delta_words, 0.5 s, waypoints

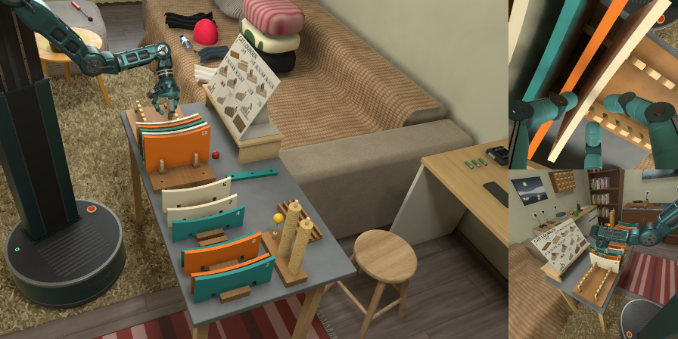R -231 1059 1497, 1 100 -2, -43 2 90, 33, tips 0 -29 153, 19 11 152, -20 12 152. Base. Camera 2014, 8 66 75, 99 -11 0

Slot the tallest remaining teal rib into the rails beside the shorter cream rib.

R right 10 up 61 near 20 tipaway 1 ccw 10 tipleft 1 open 1t500503500i502501501m499501500 B500500500
